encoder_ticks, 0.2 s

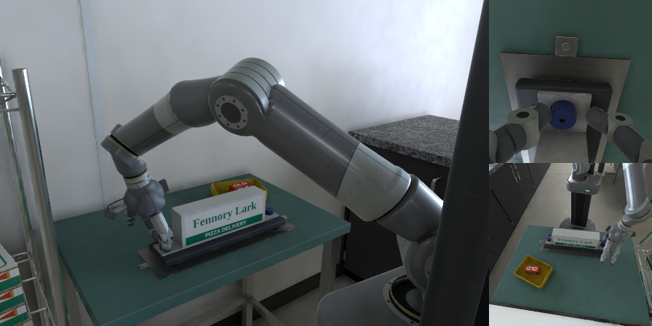R joints -49 51 -26 73 -15 77 -3, 632 297 61, 3 -25 -97, 99 14 0, 34, tips 0 -32 176, 30 125 157, 0 26 178, -30 125 157. Torso joints 700. Camera -266 528 591, 83 -45 -33, -47 -88 1
1496,2623,1750,2878,1879,2929,2012,34,0,-32,176,30,125,157,0,26,178,-30,125,157,700

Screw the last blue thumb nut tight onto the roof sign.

1488,2626,1751,2869,1878,2935,2020,32,0,-28,175,30,126,156,0,27,178,-30,124,156,700
